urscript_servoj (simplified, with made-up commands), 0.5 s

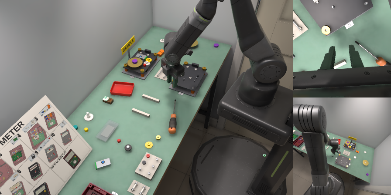R joints -32 38 112 -1 30 140, 403 136 83, 0 -1 -100, -95 30 -1, 29. Torso joints 492. Base. Camera -84 888 947, 45 -51 -73, -79 -61 -5
servoj([-0.5585, 0.6596, 1.9557, -0.0145, 0.5263, 2.4438])
rq_move(187)
set_torso([0.492])
set_base([0.000, 0.000, 0.0000])

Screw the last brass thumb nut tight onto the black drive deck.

servoj([-0.7501, 0.6633, 1.9331, 0.0036, 0.5400, 1.7510])
rq_move(180)
set_base([0.000, 0.000, -0.0001])
